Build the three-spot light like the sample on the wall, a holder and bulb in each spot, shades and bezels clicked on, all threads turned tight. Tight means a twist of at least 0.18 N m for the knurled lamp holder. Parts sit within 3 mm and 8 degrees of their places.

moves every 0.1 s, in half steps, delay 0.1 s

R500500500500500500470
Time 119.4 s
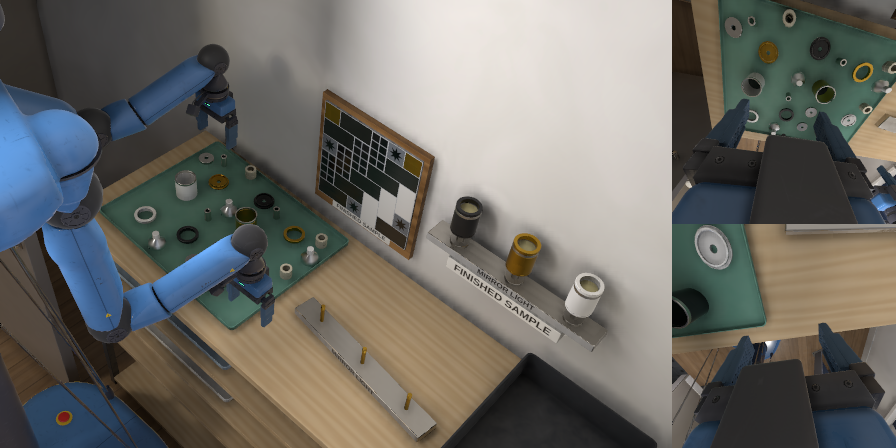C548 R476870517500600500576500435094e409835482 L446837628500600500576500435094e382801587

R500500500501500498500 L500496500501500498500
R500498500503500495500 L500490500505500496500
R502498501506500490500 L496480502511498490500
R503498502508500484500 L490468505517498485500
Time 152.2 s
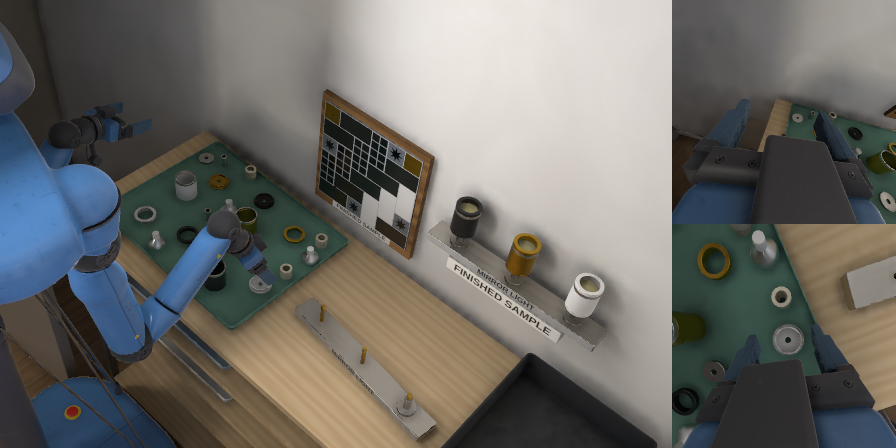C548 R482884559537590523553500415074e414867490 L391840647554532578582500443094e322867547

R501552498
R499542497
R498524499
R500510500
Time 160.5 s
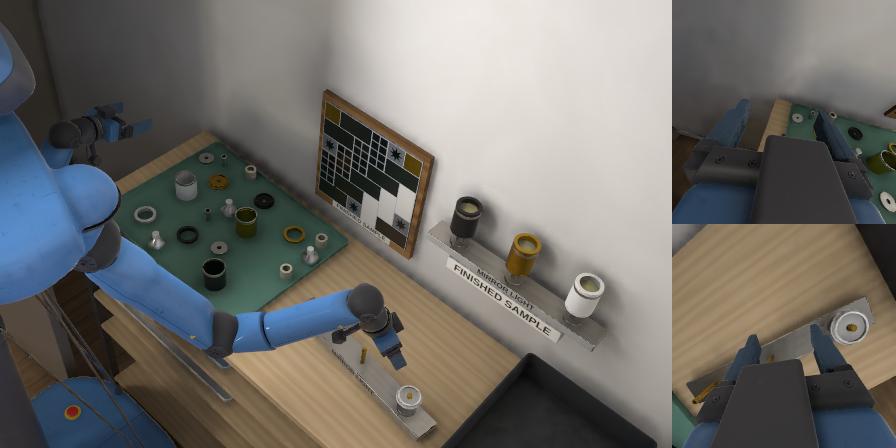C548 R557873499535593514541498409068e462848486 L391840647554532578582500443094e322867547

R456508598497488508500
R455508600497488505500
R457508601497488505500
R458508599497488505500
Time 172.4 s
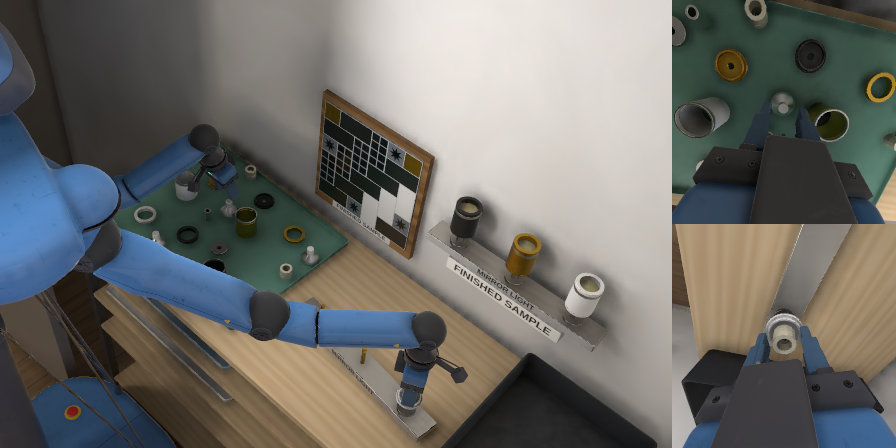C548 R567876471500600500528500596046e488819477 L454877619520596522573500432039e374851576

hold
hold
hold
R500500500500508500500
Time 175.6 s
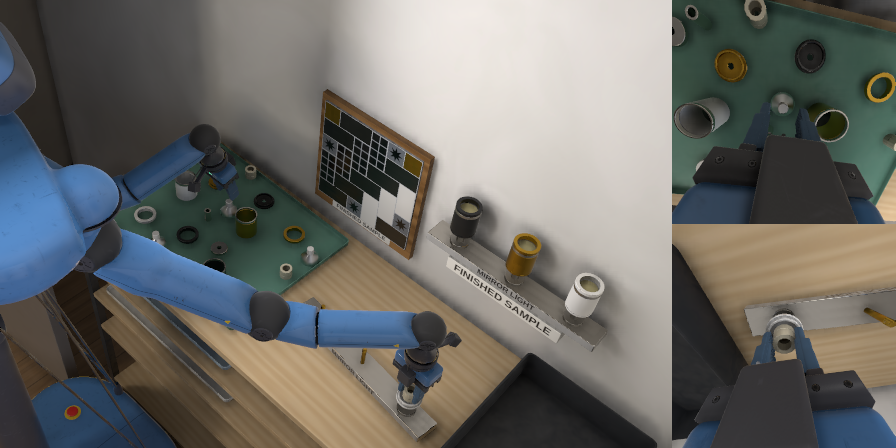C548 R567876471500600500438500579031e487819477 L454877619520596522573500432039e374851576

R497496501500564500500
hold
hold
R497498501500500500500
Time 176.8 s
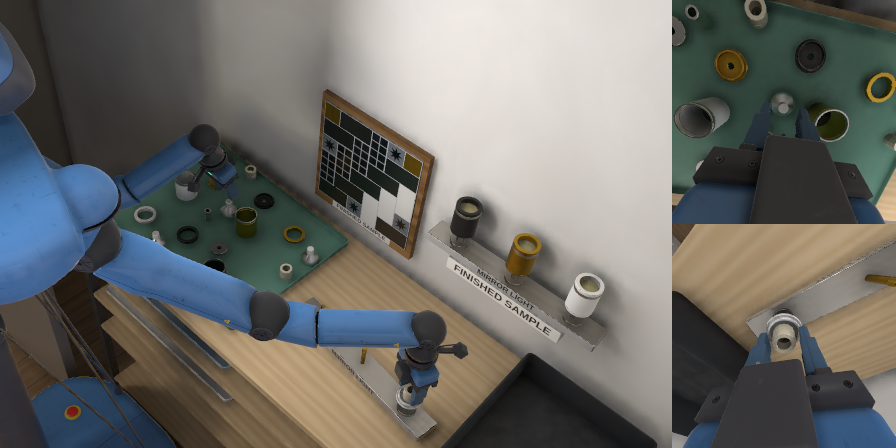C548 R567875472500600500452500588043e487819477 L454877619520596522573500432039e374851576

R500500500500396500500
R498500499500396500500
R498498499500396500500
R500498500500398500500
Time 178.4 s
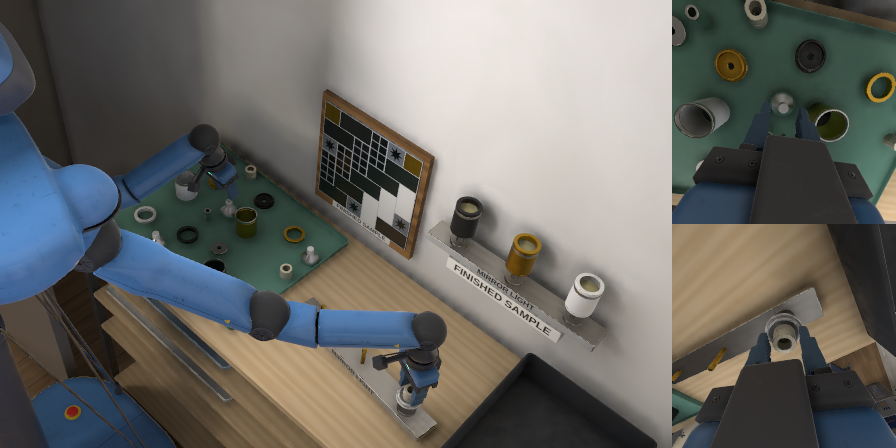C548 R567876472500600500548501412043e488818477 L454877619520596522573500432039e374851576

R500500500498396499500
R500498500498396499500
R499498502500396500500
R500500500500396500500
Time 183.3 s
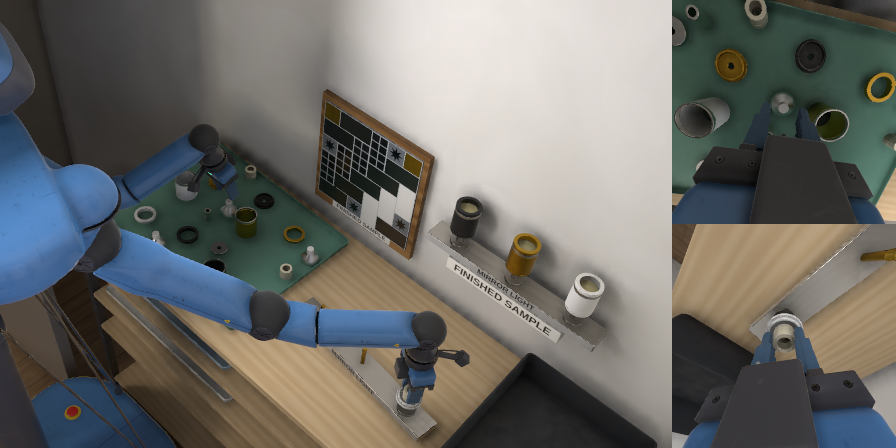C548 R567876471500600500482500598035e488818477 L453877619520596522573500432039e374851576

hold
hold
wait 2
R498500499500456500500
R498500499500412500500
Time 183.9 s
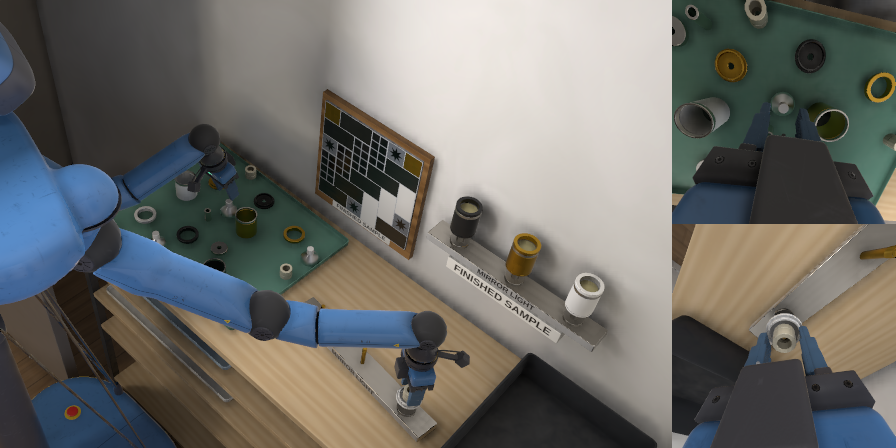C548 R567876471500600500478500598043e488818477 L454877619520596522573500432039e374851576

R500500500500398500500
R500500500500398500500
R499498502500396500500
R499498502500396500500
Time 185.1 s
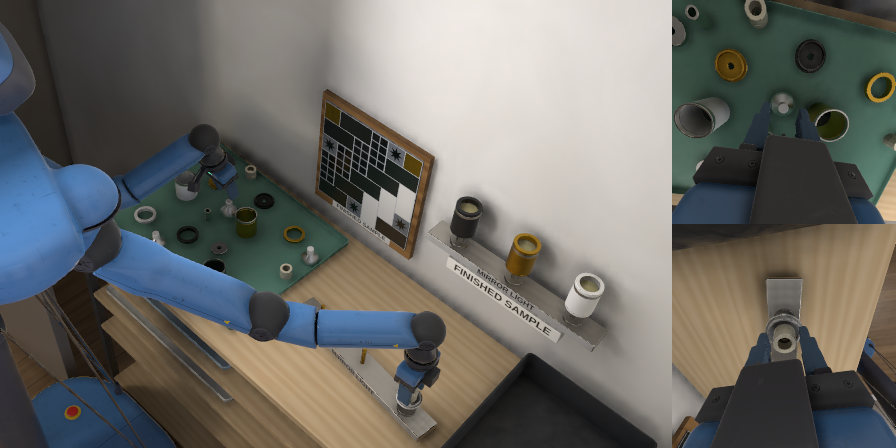C548 R567876472500600500445500416043e487819477 L454877619520596522573500432039e374851576

R500498500500396500500
R500498500500398500500
R500500500500398500500
R500500500500396500500
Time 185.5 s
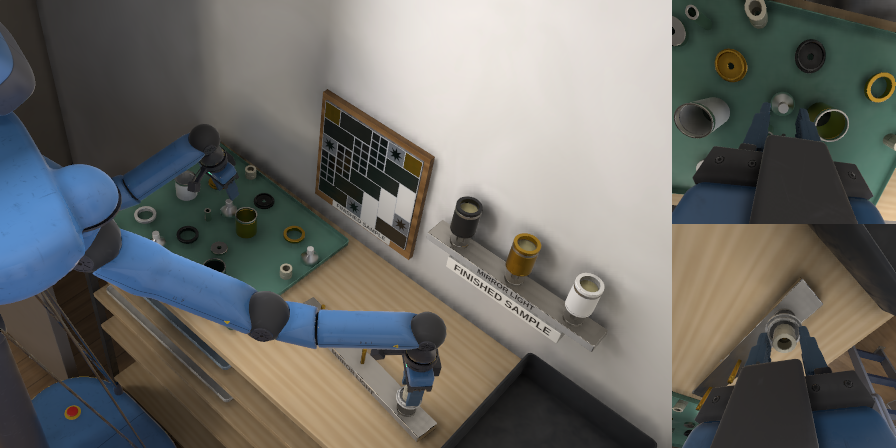C548 R567876471500600501520501402043e487819476 L454877619520596522573500432039e374851576

R500498500498396499500
R500498500498396499500
R497500501500396500500
R498500499500396500500
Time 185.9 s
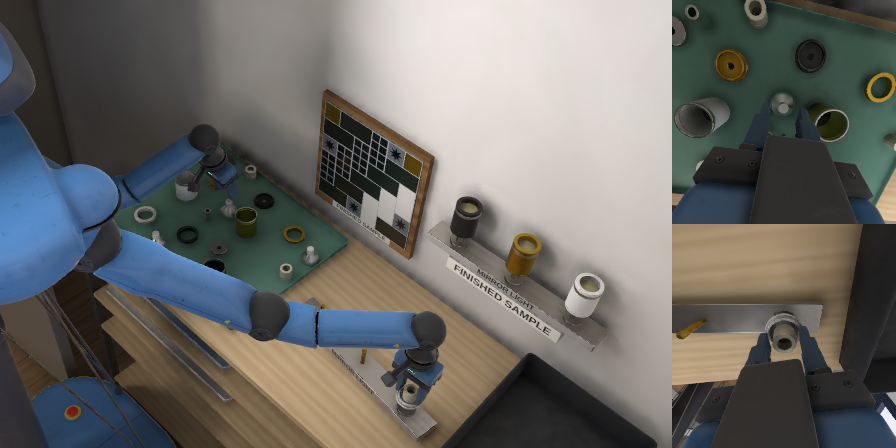C548 R567876472500600500584500445043e487819477 L454877619520596522573500432039e374851576

R500498500500398500500
R500498500500398500500
R500500500500396500500
R500500500500396500500
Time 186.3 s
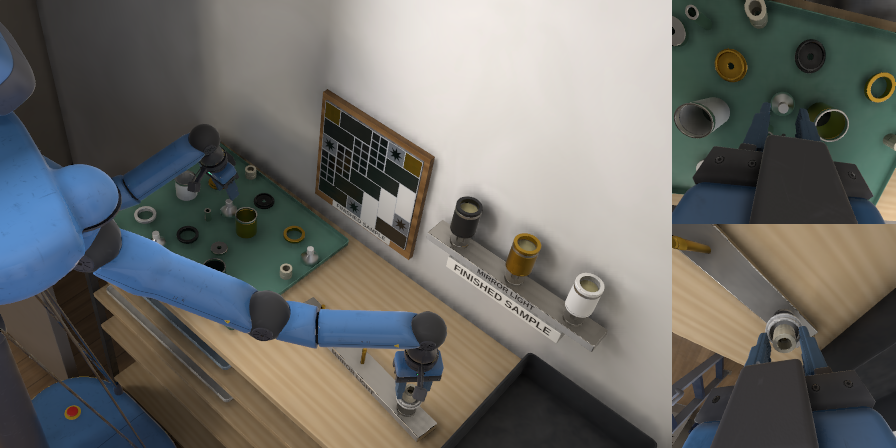C548 R567876472500600500598500520043e488818477 L454877619520596522573500432039e374851576

R500498500500396500500
R500498500500404500500
R498500499500440500500
hold
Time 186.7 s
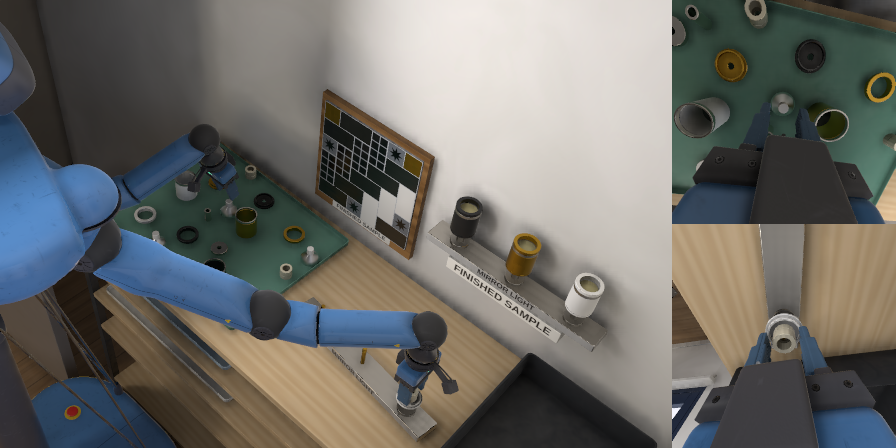C548 R567876471499600500560500580043e488818477 L454877619520596522573500432039e374851576

hold
R500498500500500500475
hold
hold
hold
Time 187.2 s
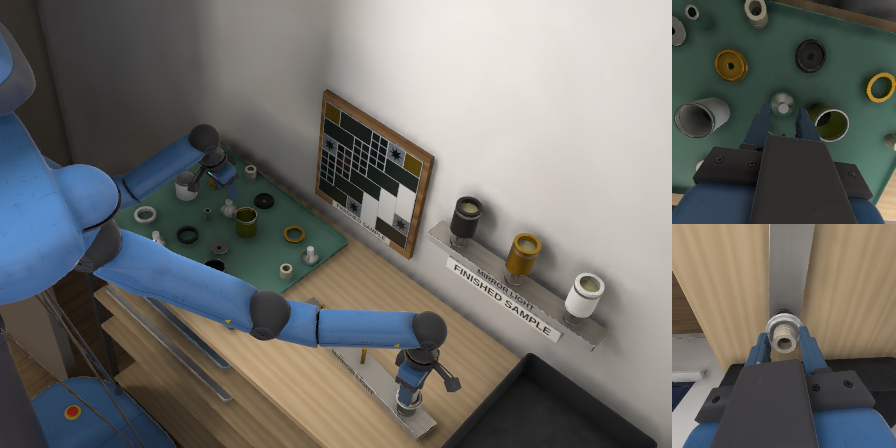C548 R567876471499600500557500582042e488818477 L454877619520596522573500432039e374851576

hold
hold
R500500500501508498500
R500500500500544500500
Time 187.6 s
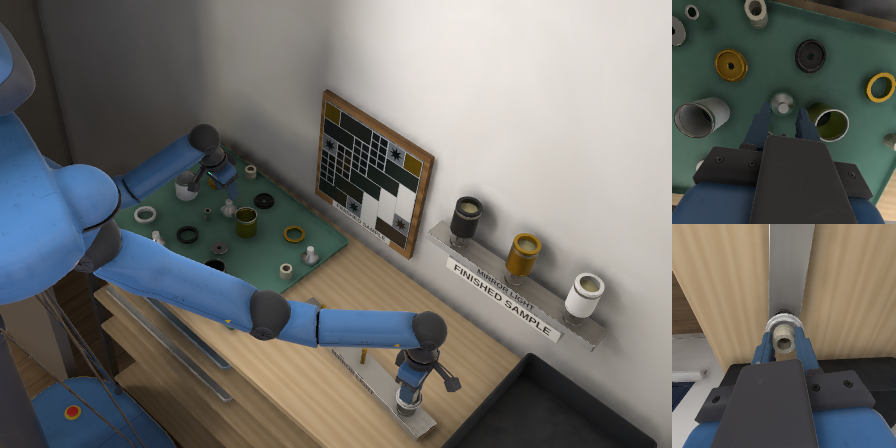C548 R567876471499600500557500582031e488818477 L454877619520596522573500432039e374851576

R500500500500582500500
R500500500500600500500
R500500500500604500500
R500500500498604499500
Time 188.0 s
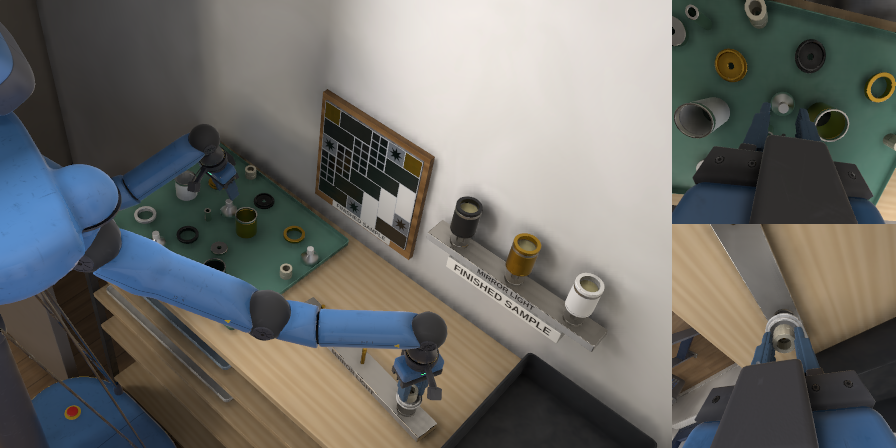C548 R567876471499600500594500534031e488818477 L454877619520596522573500432039e374851576

R500500500498604499500
R500500500500604500500
R500500500500604500500
R500500500500602500500
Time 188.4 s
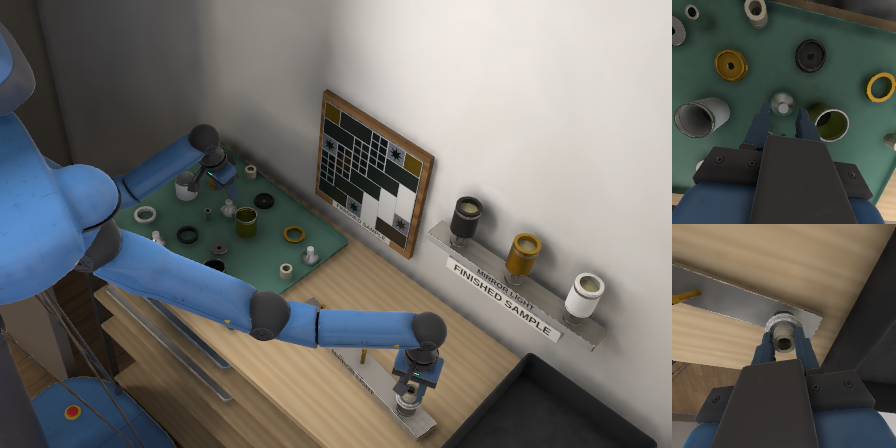C548 R567876471500600500590500457031e488818477 L454877619520596522573500432039e374851576

R500500500500602500500
R500500500500604500500
R500500500500604500500
R500500500500604500500
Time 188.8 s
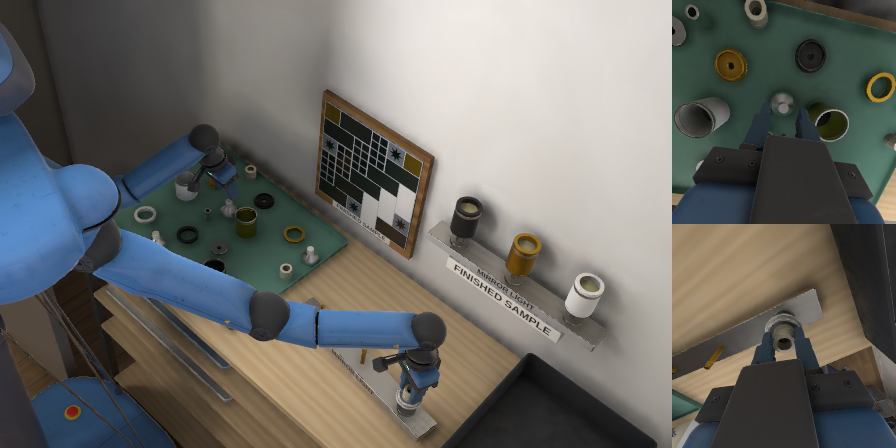C548 R567876471500600500534500406031e488819477 L454877619520596522573500432039e374851576

R499500502500604500500
R499500502500604500500
R499500502500604500500
R500500500500604500500
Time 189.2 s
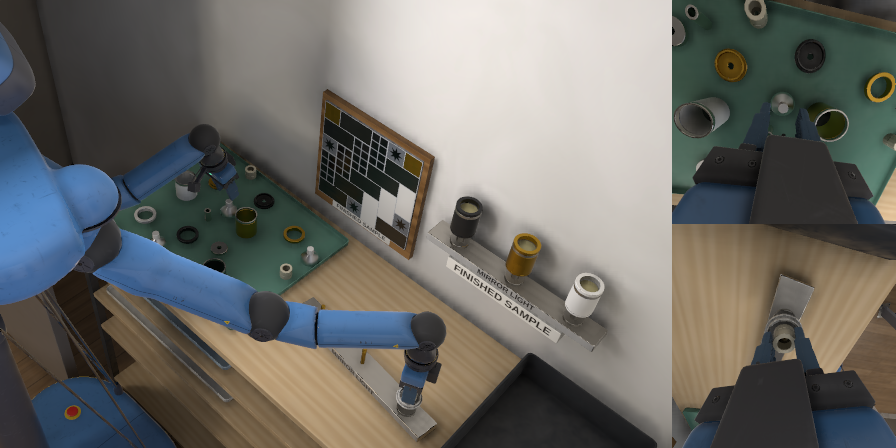C548 R567876471500600500458500409031e487819477 L454877619520596522573500432039e374851576

R500500500500604500500
R500500500500604500500
R499500502500602500500
R499500502500602500500
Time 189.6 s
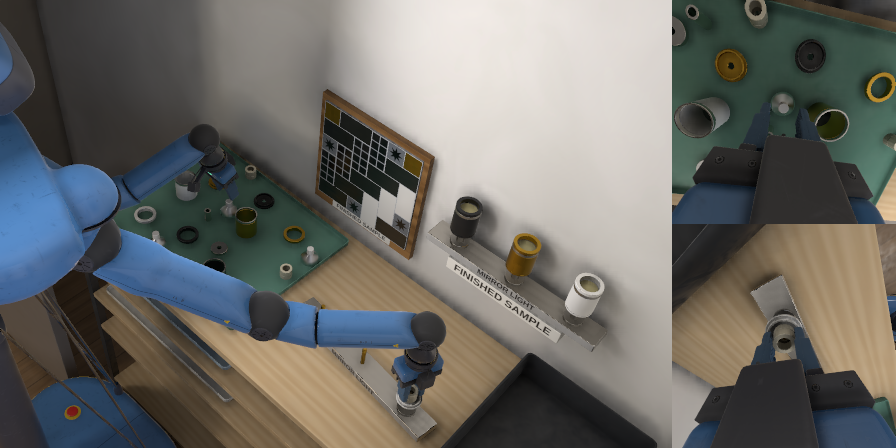C548 R567876471500600500406500466031e487819477 L453877619520596522573500432039e374851576

R499500502500604500500
R499500502500604500500
R500500500500604500500
R500500500500604500500
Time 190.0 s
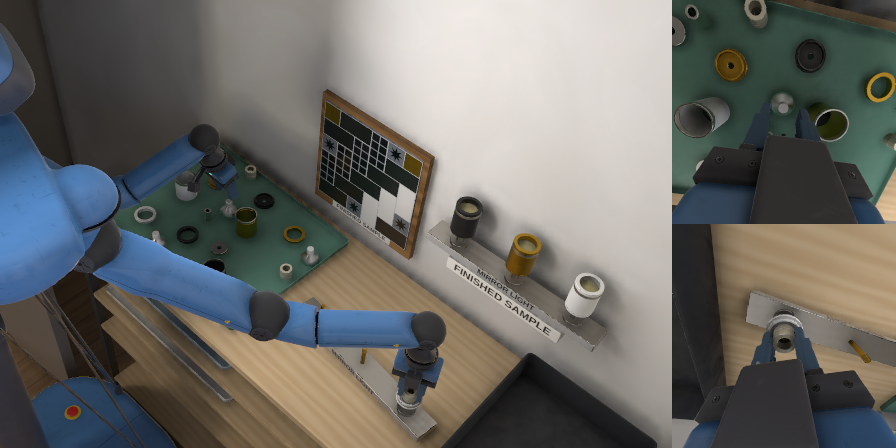C548 R567876471500600499409500542031e487819477 L454877619520596522573500432039e374851576

R500500500500604500500
R499500502501602498500
R499500502501596498512
R500500500500560500500
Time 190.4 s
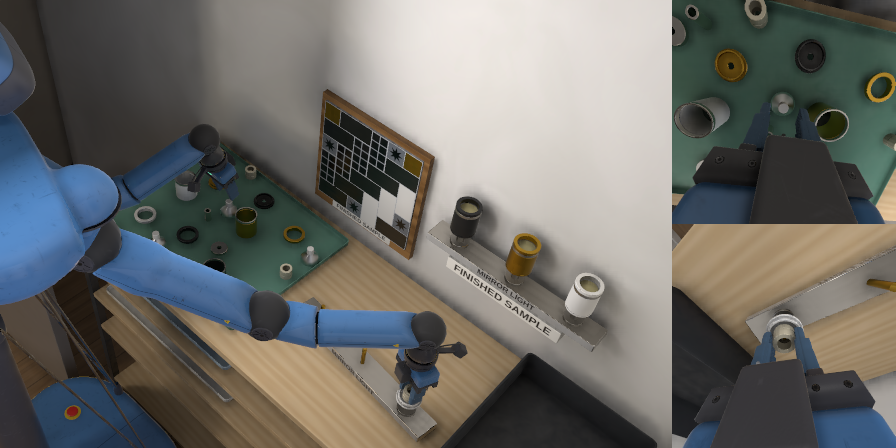C548 R567876471500600500465500594031e487819477 L454877619520596522573500432039e374851576

R500500500500522500500
hold
R500500500
hold
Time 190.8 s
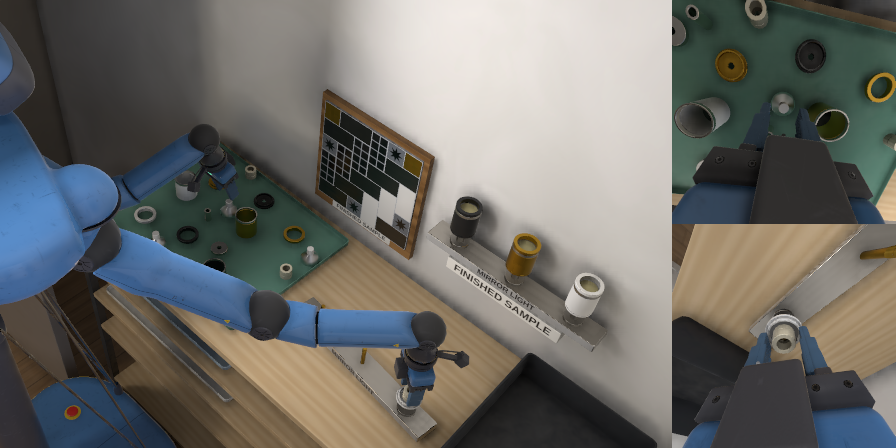C548 R567876472500600500483500599043e488819477 L453877619520596522573500432039e374851576

hold
hold
R500498500500456500500
R500498500500412500500
R500500500500398500500
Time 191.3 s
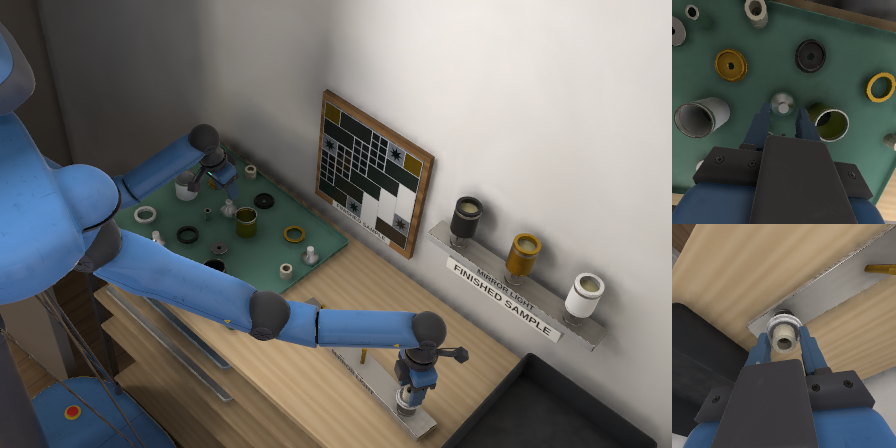C548 R567876472500600500461500592043e488819477 L454877619520596522573500432039e374851576

R498500499500396500500
R498500499500396500500
R500498500500396500500
R500498500500396500500
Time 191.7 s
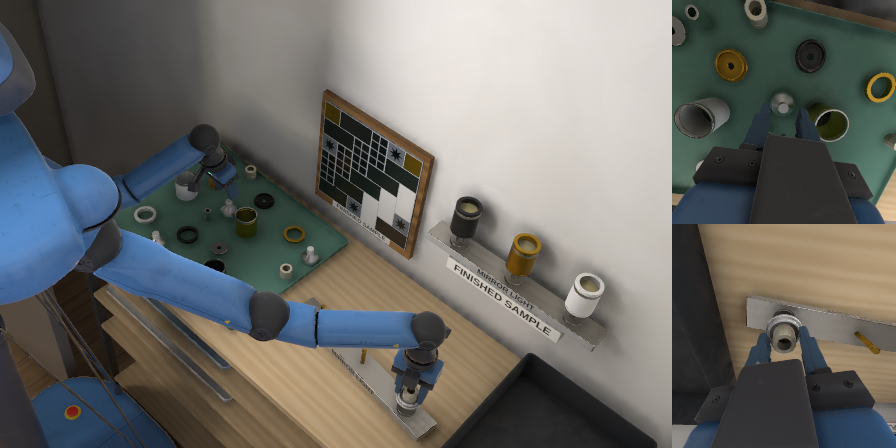C548 R567876471500600500407500537043e487819477 L454877619520596522573500432039e374851576

R500498500500398500500
R500500500500398500500
R500500500500396500500
R498500499500396500500
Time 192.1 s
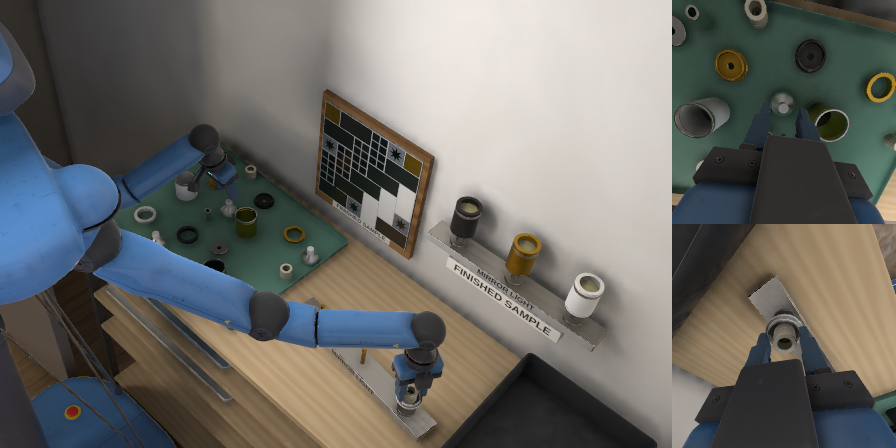C548 R567876472500600500408500461043e487819477 L454877619520596522573500432039e374851576

R498500499500396500500
R499498502500396500500
R499498502500398500500
R500500500500396500500
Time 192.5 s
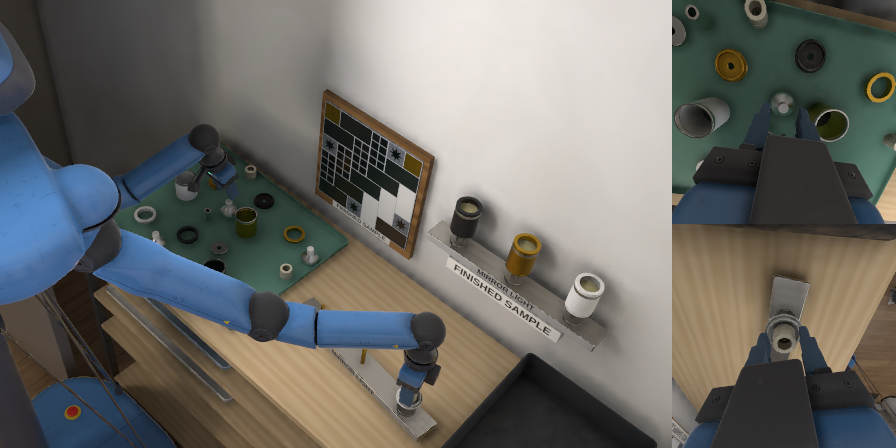C548 R567876472501600500463500407043e487819477 L454877619520596522573500432039e374851576

R498500499499396502500
R500498500500396500500
R500498500500396500500
R498500499500398500500
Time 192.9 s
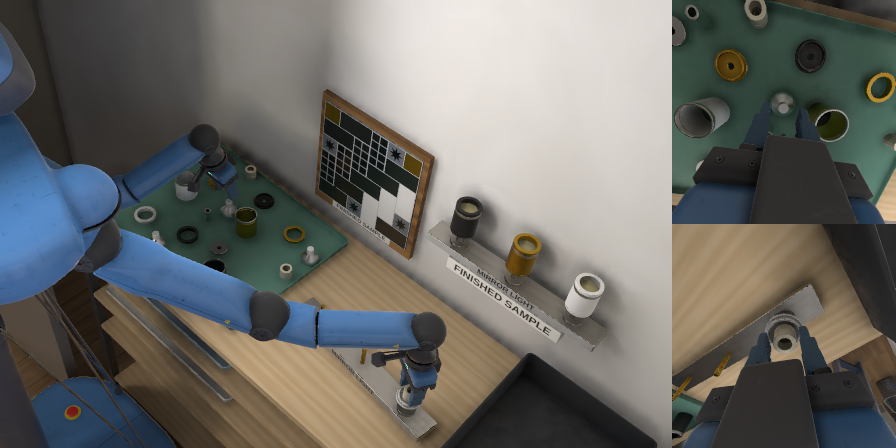C548 R567876472500600500539500408043e487819477 L454877619520596522573500432039e374851576

R500500500500398500500
R500500500500396500500
R500498500500396500500
R500498500500396500500
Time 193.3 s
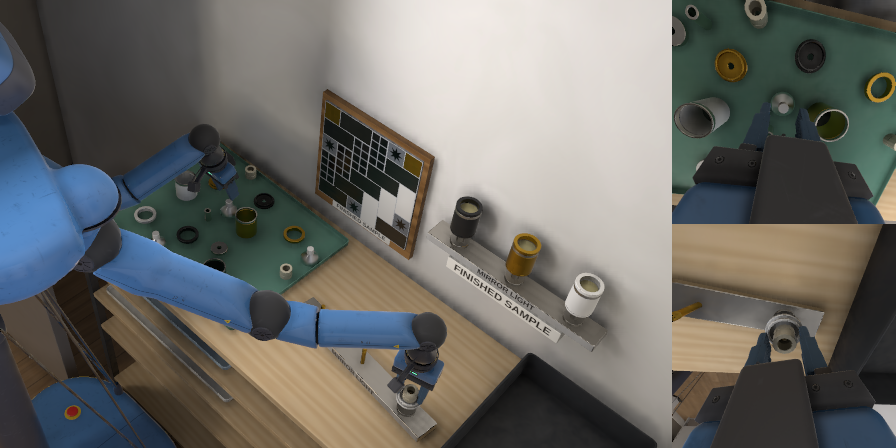C548 R567876472499600500593501462043e488818477 L454877619520596522573500432039e374851576

R500498500500396500500
R498498499501396498500
R498500499501398498500
R500500500500398500500
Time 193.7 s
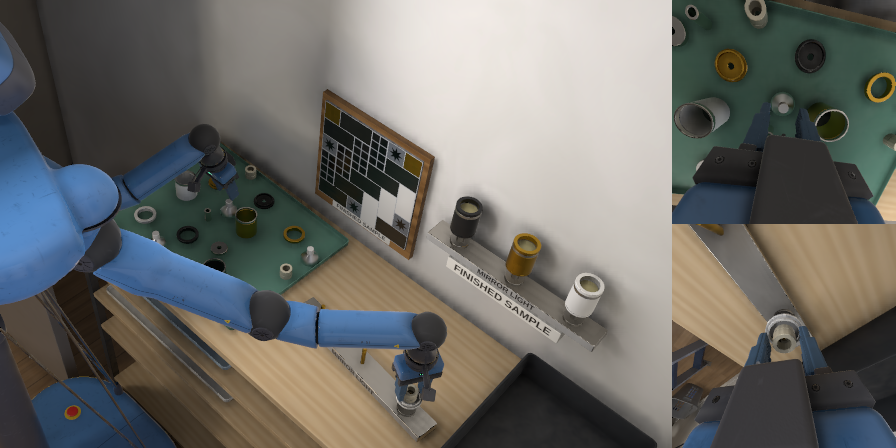C548 R567876471500600500592500539043e488818477 L454877619520596522573500432039e374851576

R500498500498404499500
R500498500498440499500
R499500502500478500500
R500500500
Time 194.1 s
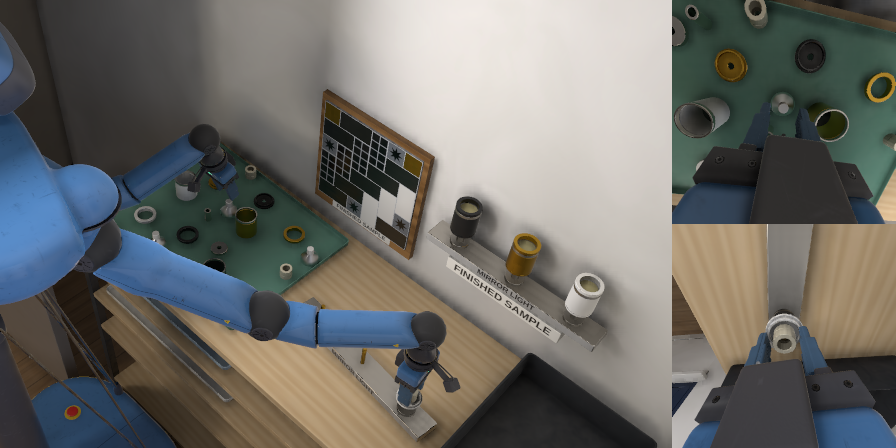C548 R567876472500600500557500582043e487819477 L454877619520596522573500432039e374851576

R498500499500500500475
hold
hold
hold
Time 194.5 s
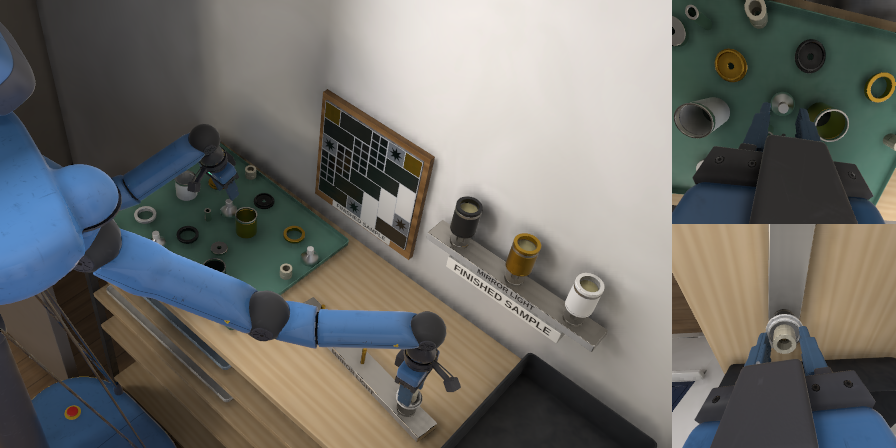C548 R567876471500600500557500582043e487819477 L454877619520596522573500432039e374851576

hold
hold
R500500500500508500500
R500500500500544500500
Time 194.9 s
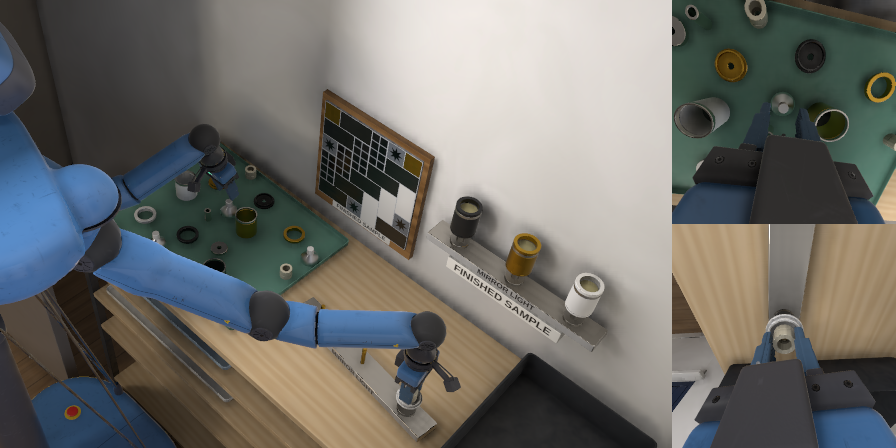C548 R567876472500600500557500582031e487819477 L454877619520596522573500432039e374851576

R500500500500584500500
R500500500500600500500
R500500500500602500500
R500500500500604500500
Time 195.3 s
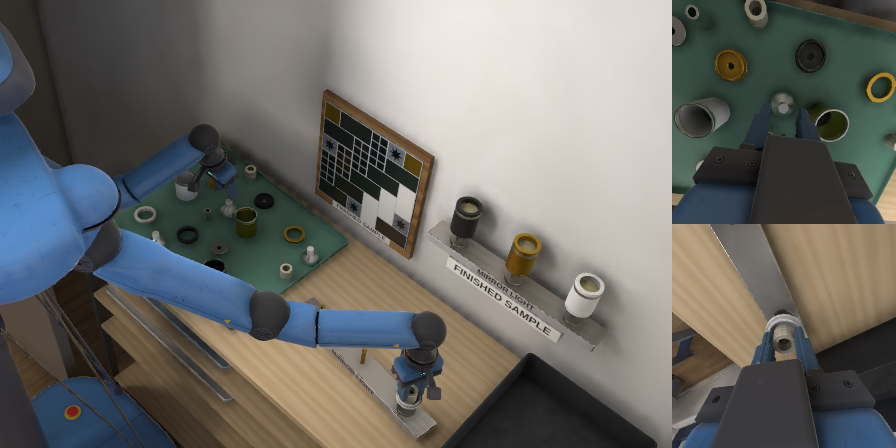C548 R567876472500600500594500534031e488819477 L454877619520596522573500432039e374851576

R500500500500604500500
R498500499500602500500
R498500499500604500500
R498500499500604500500
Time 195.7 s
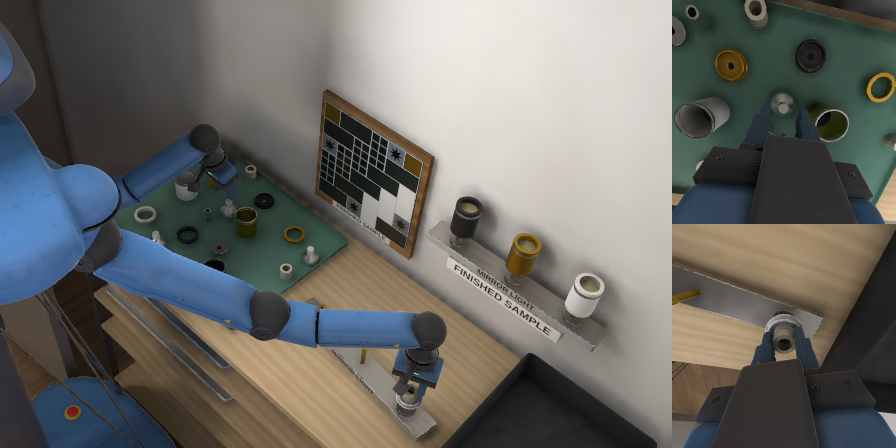C548 R567876472500600500591500458031e488818477 L454877619520596522573500432039e374851576

R498500499500604500500
R498500499500604500500
R498500499500604500500
R497500501500602500500
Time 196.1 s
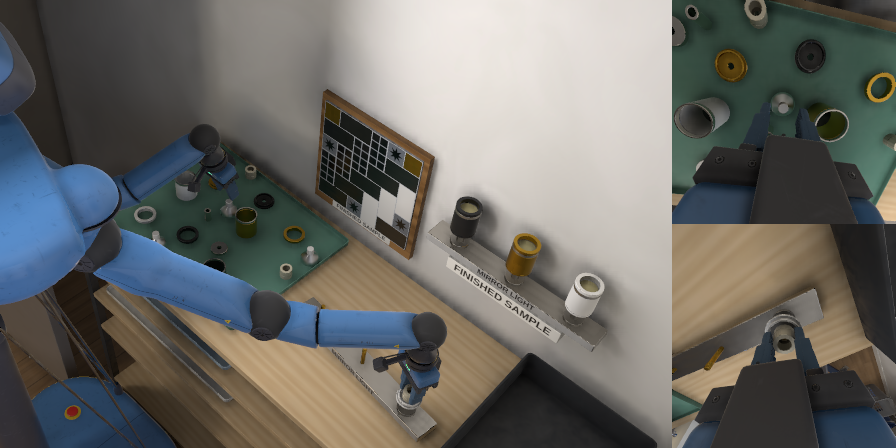C548 R567876471500600500534500406031e488818477 L454877619520596522573500432039e374851576

R497500501500604500500
R497500501500604500500
R497500501500602500500
R499500502500604500500
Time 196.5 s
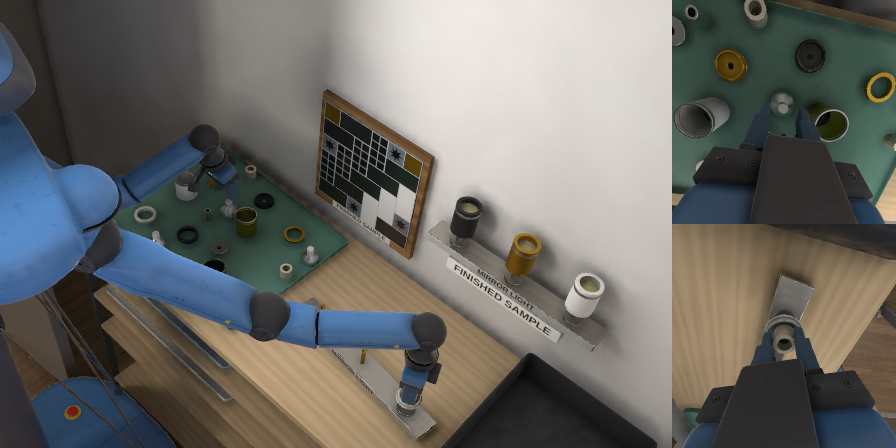C548 R567876471500600500458500409031e488819477 L454877619520596522573500432039e374851576

R499500502500604500500
R499500502500602500500
R499500502500604500500
R499500502500604500500
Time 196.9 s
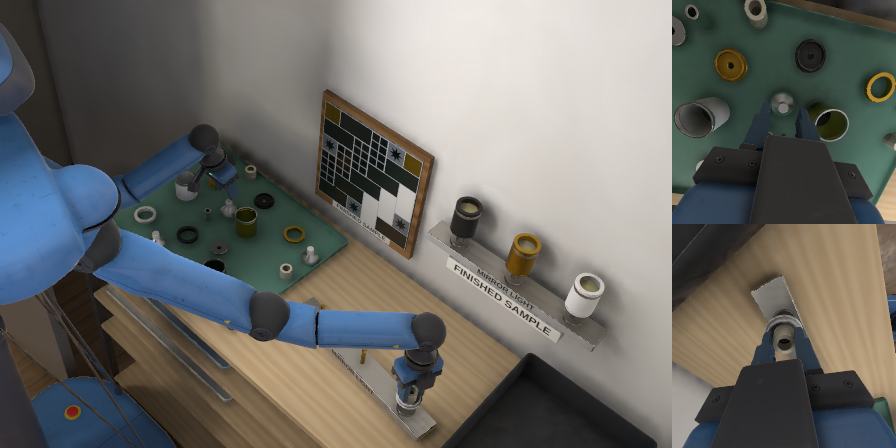C548 R567876471500600500406500466031e487819477 L454877619520596522573500432039e374851576

R499500502500604500500
R499500502500602500500
R499500502500604500500
R499500502500604500500
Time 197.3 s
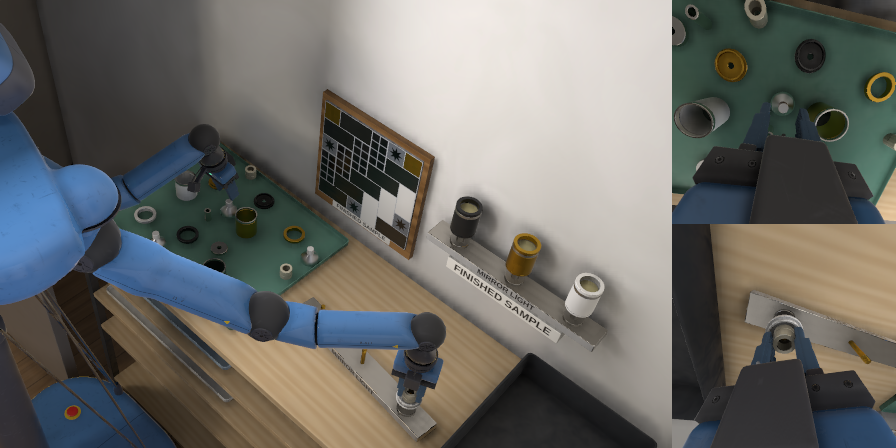C548 R567876471500600500409500542031e487819477 L454877619520596522573500432039e374851576

R499500502500604500500
R500500500500604500500
R502500501500596500512
R502500501500560500500
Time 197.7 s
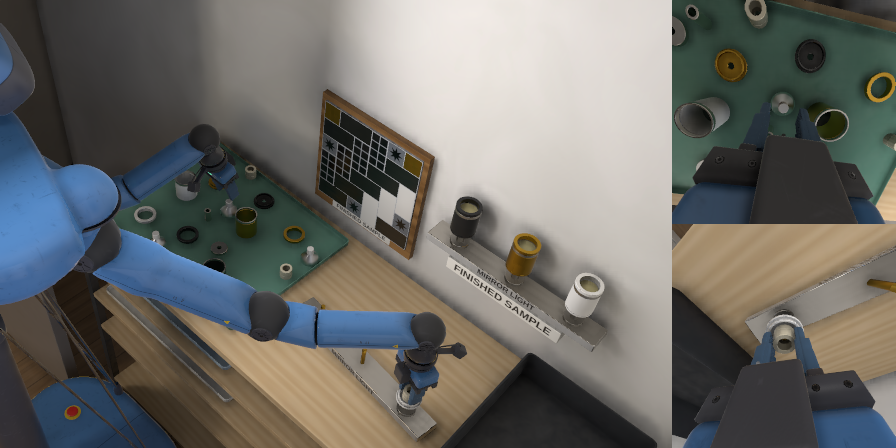C548 R567876471500600500465500594031e487819477 L453877619520596522573500432039e374851576

hold
R500500500500504500500
hold
hold
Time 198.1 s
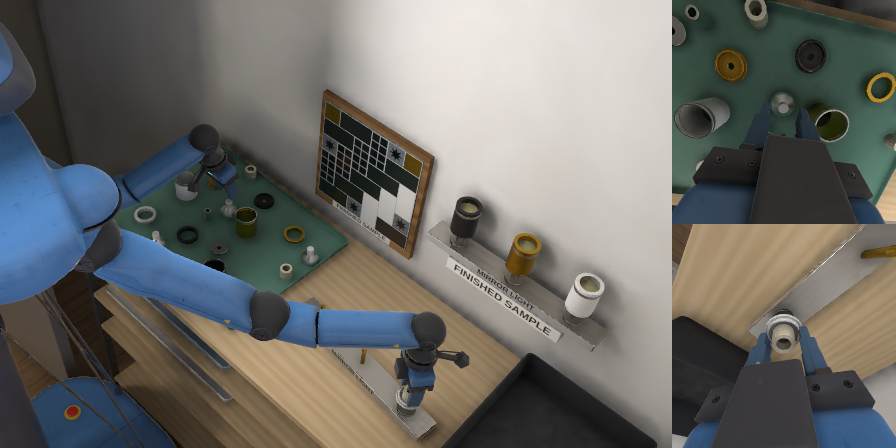C548 R567877472500600500483500599043e487819477 L454877619520596522573500432039e374851576

hold
hold
R500500500500456500500
R500500500500412500500
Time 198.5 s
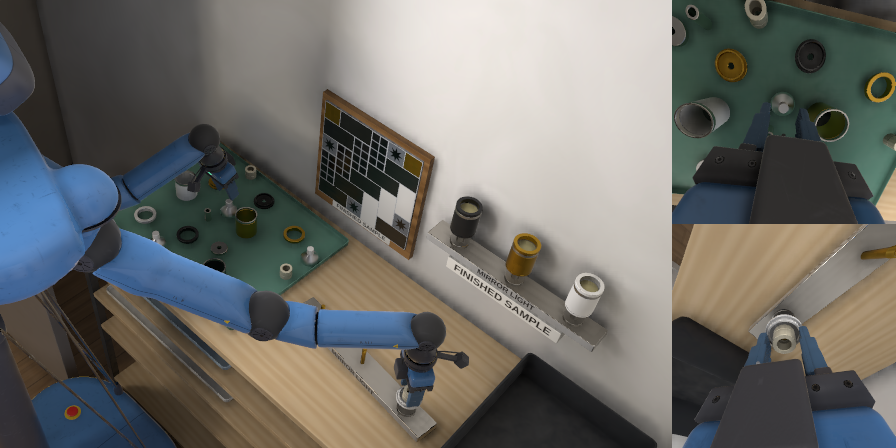C548 R567877471500600500479500598043e487819477 L453877619520596522573500432039e374851576

R500498500500398500500
R500498500500396500500
R500498500500396500500
R498500499500396500500
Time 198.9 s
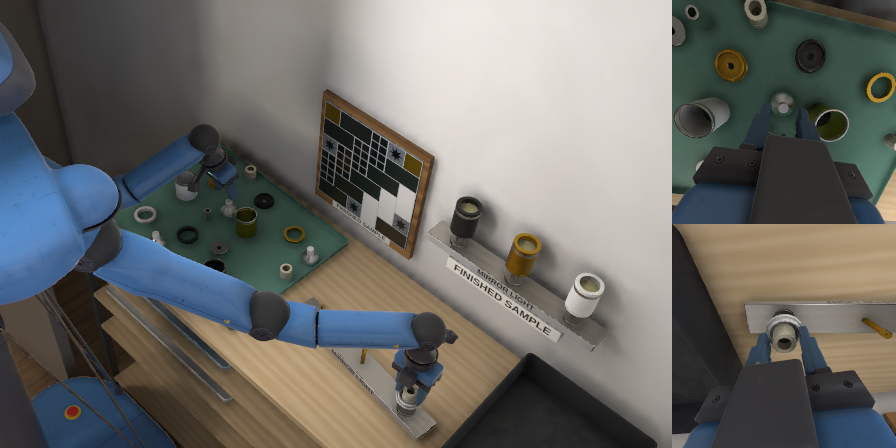C548 R567876472500600500416500555043e487819477 L454877619520596522573500432039e374851576

R498500499500396500500
R500500500500396500500
R500498500500398500500
R500498500500398500500
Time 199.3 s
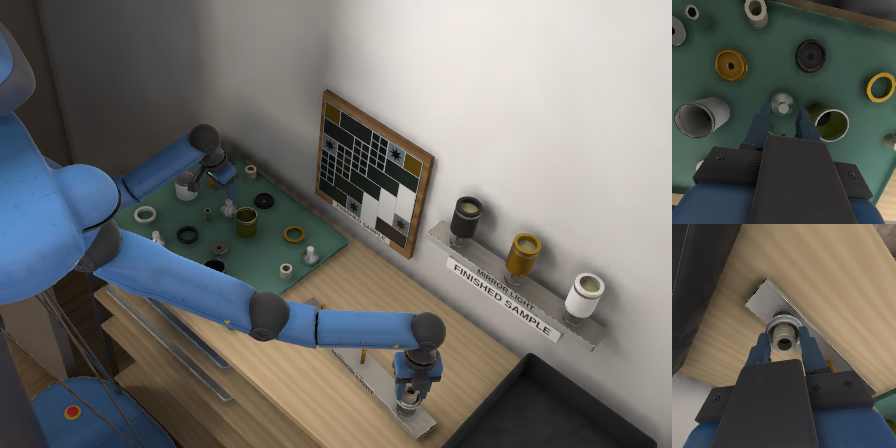C548 R567877471500600500402500479043e487819477 L454877619520596522573500432039e374851576

R500500500500396500500
R500500500500396500500
R497498501500396500500
R497498501500396500500
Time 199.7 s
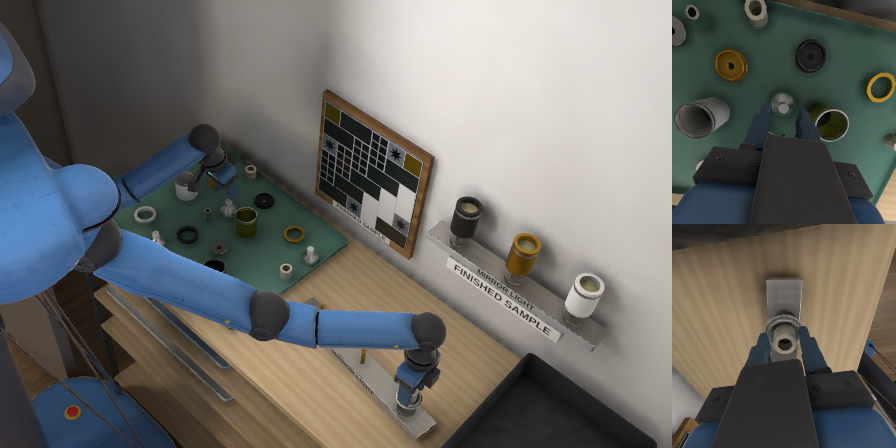C548 R567877471500600500445500416043e487819477 L454877619520596522573500432039e374851576

R500500500500398500500
R500500500500398500500
R500500500500396500500
R500500500500396500500
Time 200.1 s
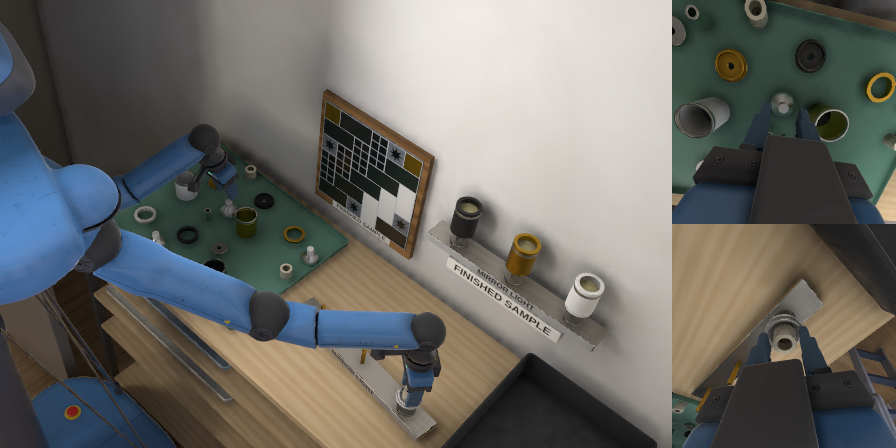C548 R567877472500600500520500402043e487819477 L454877619520596522573500432039e374851576

R500498500500396500500
R498498499500404500500
R498498499500440500500
hold
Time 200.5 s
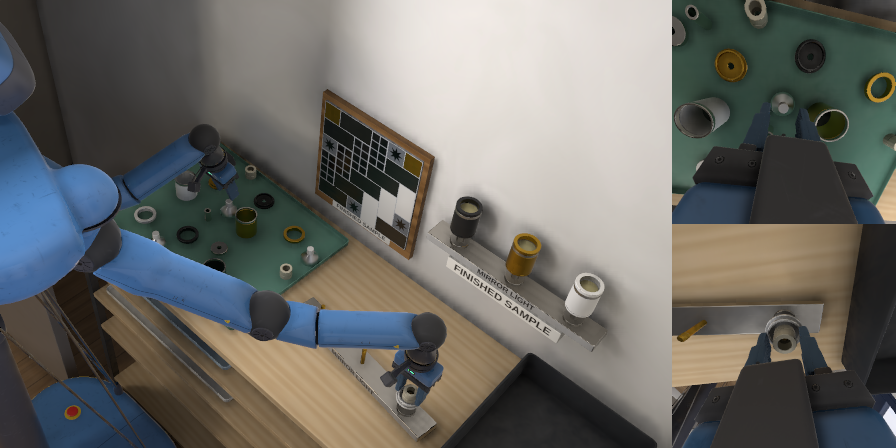C548 R567877472500600500580501440043e488818477 L454877619520596522573500432039e374851576

hold
R500500500500500500475
hold
hold
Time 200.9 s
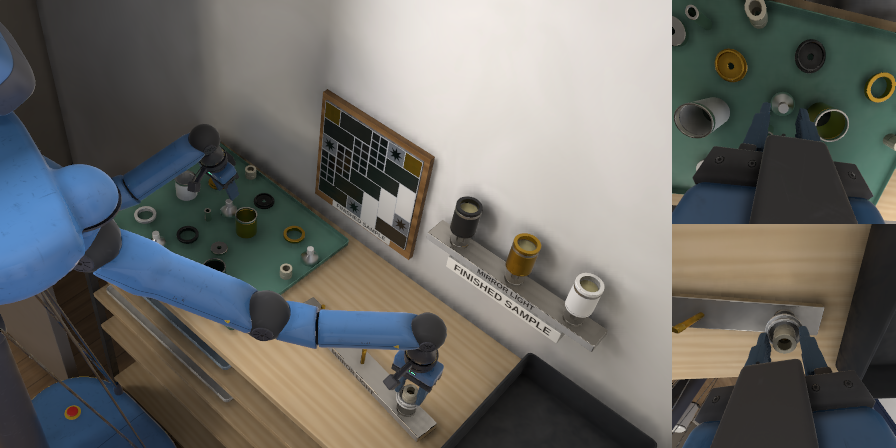C548 R567877471500600500582501443040e488818477 L454877619520596522573500432039e374851576

hold
R500498500500508500500
R500500500500542500500
R500500500500578500500
